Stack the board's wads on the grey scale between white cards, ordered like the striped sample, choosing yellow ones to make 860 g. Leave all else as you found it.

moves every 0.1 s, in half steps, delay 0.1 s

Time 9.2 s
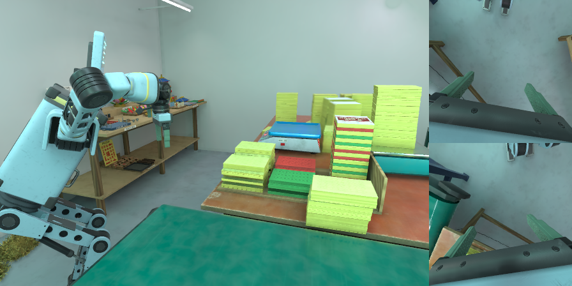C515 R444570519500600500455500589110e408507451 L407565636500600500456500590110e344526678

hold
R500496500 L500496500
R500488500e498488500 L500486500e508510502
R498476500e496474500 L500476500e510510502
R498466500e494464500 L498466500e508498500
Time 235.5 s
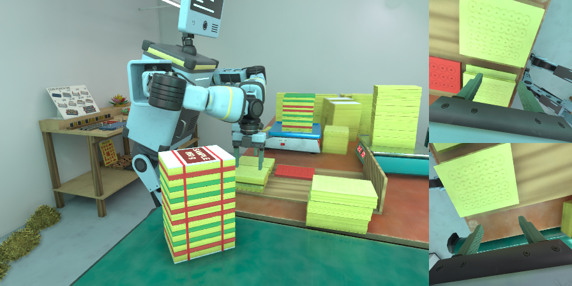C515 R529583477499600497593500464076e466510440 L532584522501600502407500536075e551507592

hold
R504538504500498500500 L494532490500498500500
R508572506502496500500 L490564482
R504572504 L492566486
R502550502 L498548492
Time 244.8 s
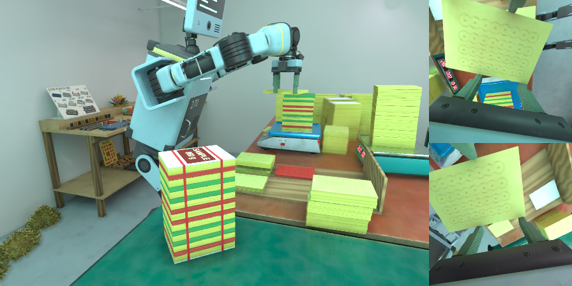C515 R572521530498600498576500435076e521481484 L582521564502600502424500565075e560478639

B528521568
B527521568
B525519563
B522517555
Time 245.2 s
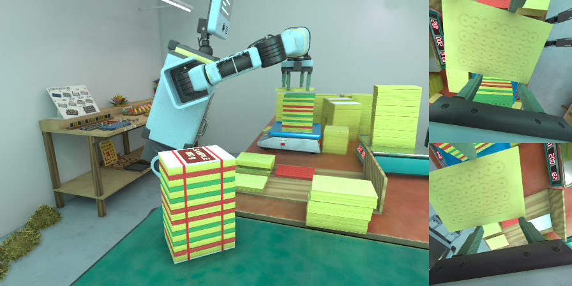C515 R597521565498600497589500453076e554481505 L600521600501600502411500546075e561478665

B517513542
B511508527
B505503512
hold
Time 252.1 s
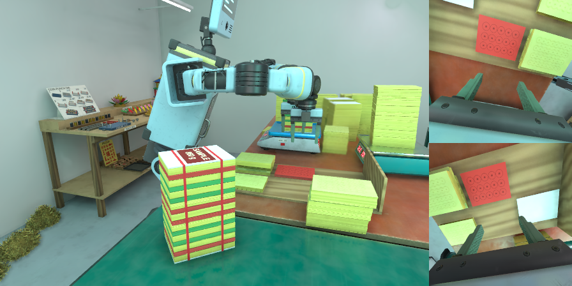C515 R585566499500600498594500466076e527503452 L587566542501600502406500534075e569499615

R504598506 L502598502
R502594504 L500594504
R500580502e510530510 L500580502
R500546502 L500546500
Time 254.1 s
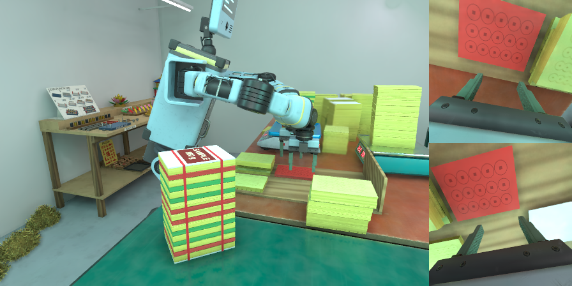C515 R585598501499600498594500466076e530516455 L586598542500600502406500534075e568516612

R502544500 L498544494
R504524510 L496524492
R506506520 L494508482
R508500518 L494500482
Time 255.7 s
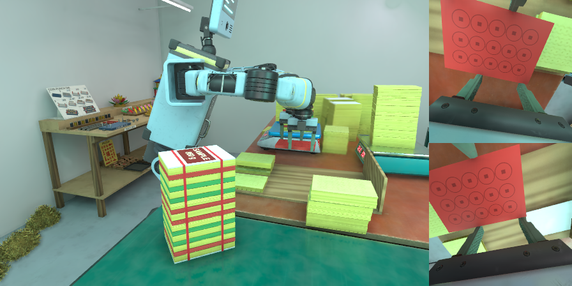C515 R587575514499600497592500460076e535509459 L588575549502600503408500540075e571504619

R505414572502508498500 L507414560498508502500
R505416572502508498500e529454541 L507414560498508502500
R504416574504508500500 L507416562498508502500
R506414574502508500500 L509416562498508502500
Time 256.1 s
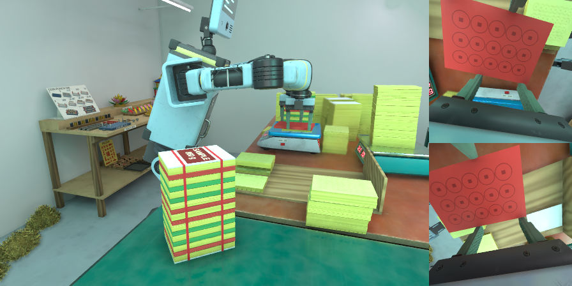C515 R587557528499600497589500455076e542500467 L590557563501600502411500545075e572493634

R506414574502506498500 L509414562
R504416574502506498500 L507416564500506502500
R504418574502508500500 L507416564500508502500
R506416576 L509416564498506500500e481460558
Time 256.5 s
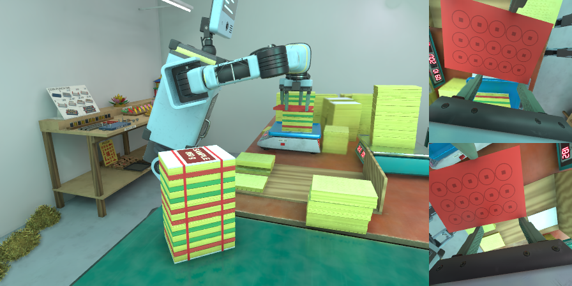C515 R588539543498600497587500451076e548491478 L592539578501600502413500549075e571484649

R506416576502506498500 L507418564498506500500
R504420574502506498500 L507420562
R505430566 L505430554500504502500
R503454542 L503454530
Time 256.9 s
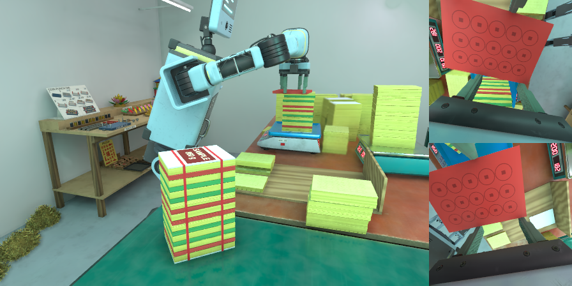C515 R590522558498600497586500448076e551482493 L595522593502600502414500552075e566477661

R502484516502502498500
L498496494
R500498504
hold
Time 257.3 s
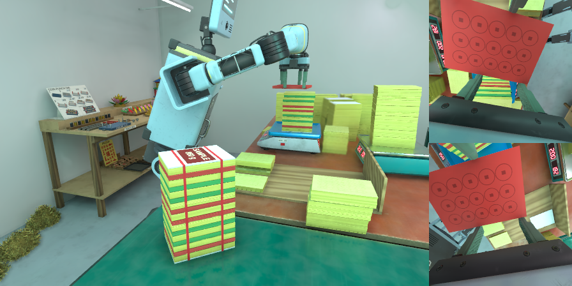C515 R590518561498600498585500448076e552479498 L595518595501600503415500552075e565475664

hold
L496498496 B502501505
B509502519
B519504537
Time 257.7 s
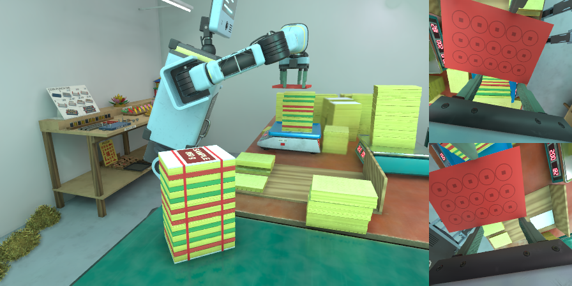C515 R590518562499600498586500449076e552479498 L595518597502600503414500551075e565475665

B526506551
B528506556
B526506552
B519505540
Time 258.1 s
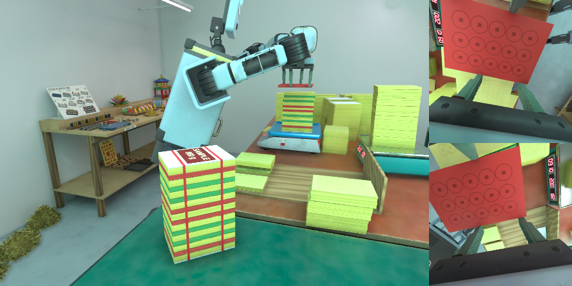C515 R604519582499600498593500462076e573479512 L604518617501600503407500538075e562475678

B510502522
hold
hold
hold
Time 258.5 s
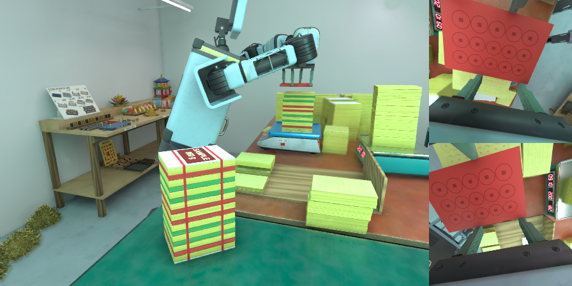C515 R608518590499600497595500468076e584479521 L605518625501600503405500532075e560475686

hold
hold
hold
hold
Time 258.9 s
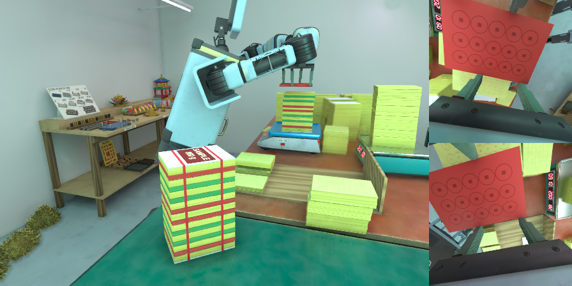C515 R607518590499600498595500468076e584479520 L605518625501600503405500532075e560475685

hold
hold
hold
hold
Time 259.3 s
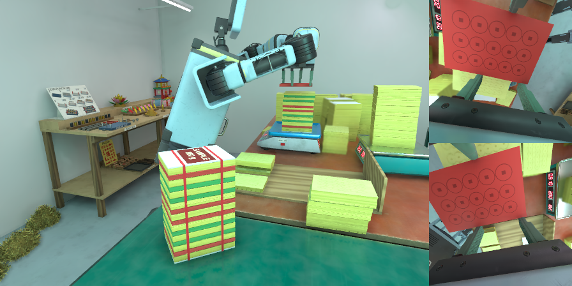C515 R607518590499600498595500468076e584479520 L605518625501600503405500532075e560475685

hold
R515500534 L515500524
R535504565 L535504555498502500500
R542512583500502500500 L544512573
R542520581500504498500 L543520571498502500500
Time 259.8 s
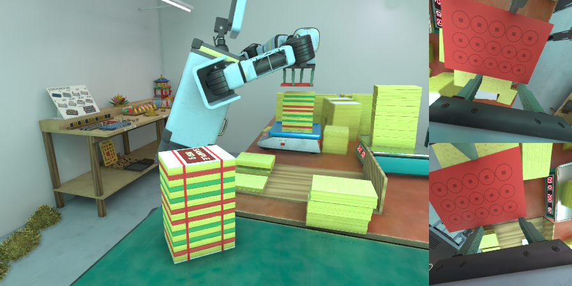C515 R611519596499600498595500468076e584479528 L608518631501600503406500533075e559477688

R531528563 L533528553
R519534540 L521534530500502500500
R510532522 L510532512
R504528510 L504528502
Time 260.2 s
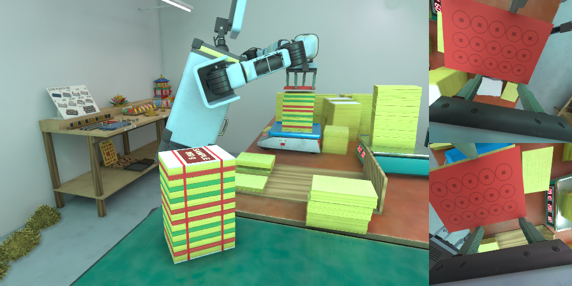C515 R618525609499600497594500466076e582483544 L616524644501600502406500534075e558482693

R498516498 L502516504
R494504490 L504504510
R494498482 L506498516
R494494482 L506494516
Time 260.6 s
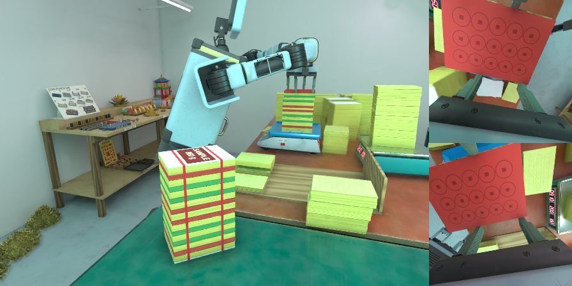C515 R618528609499600498594500466076e583485542 L617528645501600502406500534075e558484694

R496466490 L504468510
R498434496 L500434504
R498410498e494478508 L498408498500498500500e494452480
R498402490500496500500 L492402490500496500500
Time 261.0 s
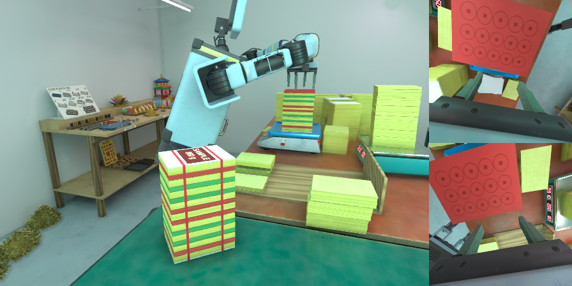C515 R617521606500600498594500466076e583481541 L618521648501600502406500534075e558481693

R493420464500492502500 L481418466500492500500
R485444438500488500500e483430436 L467444437500488500500e495452468
R480486418500488500500e486436400 L460486417502488500500e495460470
R474516409500490502500e496474390 L456518411500488500500e503480474
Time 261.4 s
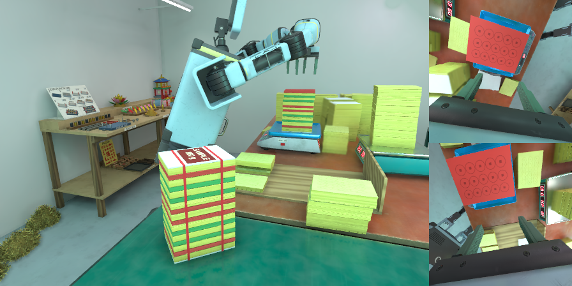C515 R615504599500600498596500472076e580472536 L614504641501600502404500529075e557470687

R474544413500488502500 L458544413500488502500e510500478
R476552417500490500500 L460552417500490502500e515502474
R476558421500490502500 L462556421498492500500
R474560423500490502500 L462560423498492500500
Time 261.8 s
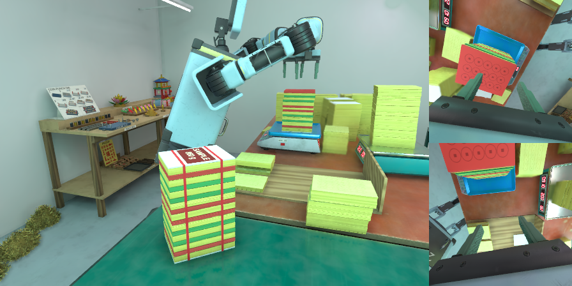C515 R609511580500600498598499479076e579470511 L604511621500600503402500520075e558468681

R476564425500492500500 L462564425500492500500
R477566428500492500500 L464566425500492500500e529524459
R477568430500492502500 L467568427498492500500e527524459
R477570430498492502500 L465572429498492502500e527526453
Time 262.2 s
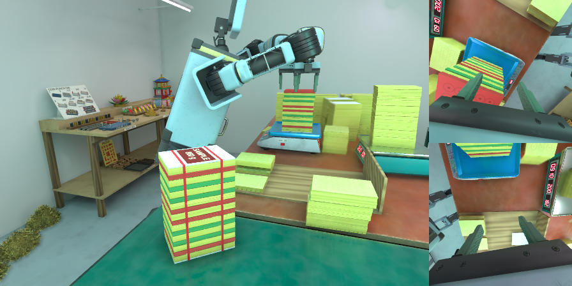C515 R604525563500600499599499486076e577478492 L596525604501600503401500514075e564471673

R477572432500492500500 L465572429500492500500e525524447
R477574434500492500500 L467574431500492500500e523526444
R477576434500492502500 L467574431500492500500e521524440
R479578436500492502500 L467576433498494500500
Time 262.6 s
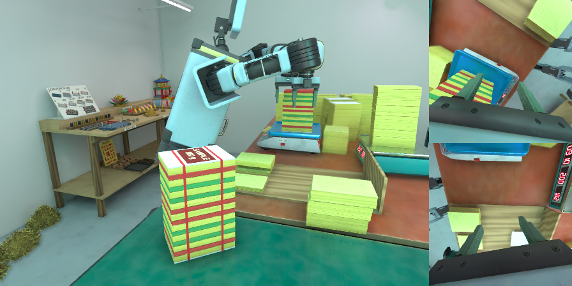C515 R599539550500600499600500492076e572487477 L589539591500600503400500508075e569477661

R481576438500494500500 L469576437498494500500
R481580440500494500500 L469580437500492500500
R481582442500492500500 L471582439500492500500
R481584444500492500500 L471584441500492500500
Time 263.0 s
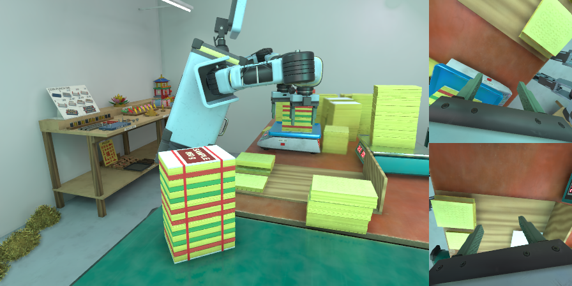C515 R594559534500600498600500497076e564497465 L582558575500600502400500502075e573484647

R483586448498492500500 L473586445498492500500
R485588454498492500500 L475588449498492500500e499548438
R491588466500492500500 L479588462500492500500
R495582474500492500500 L483582472500494500500
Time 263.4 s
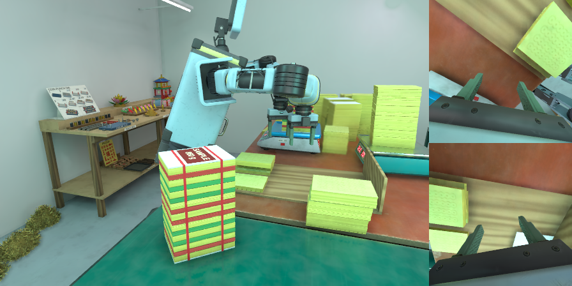C515 R590578523500600498600500504076e557506457 L576578562500600502400500496075e574495633

R496552486 L490550486498496500500
R500516496 L498516496
hold
hold
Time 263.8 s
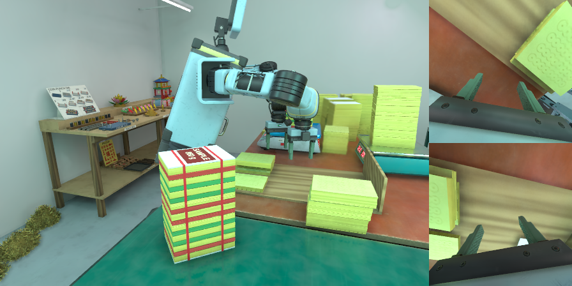C515 R590589519500600498600500507076e555511456 L573589558500600502400500492075e573502627

hold
Le504516506
Le506534514
L500500500e504546516
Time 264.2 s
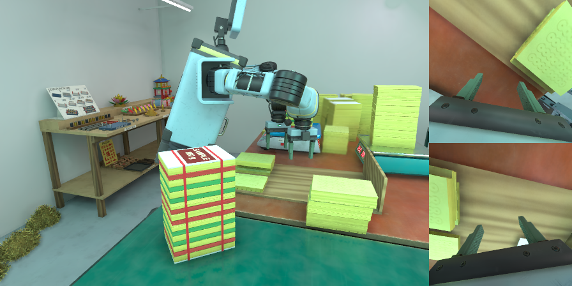C515 R590589519500600498600500507076e555511456 L573589558500600502400500492075e573503628

Le502538512
hold
hold
hold
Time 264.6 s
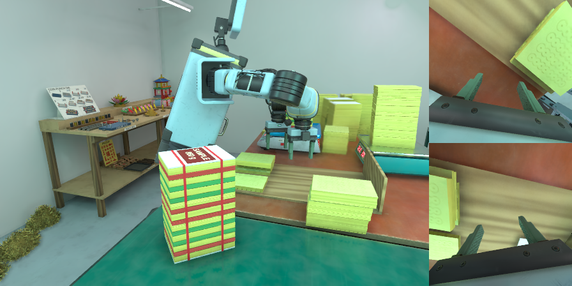C515 R590589519500600498600500507076e555511456 L573589558499600502400500492075e574511631

hold
B499500499
B496499491
B491496478
B485494462
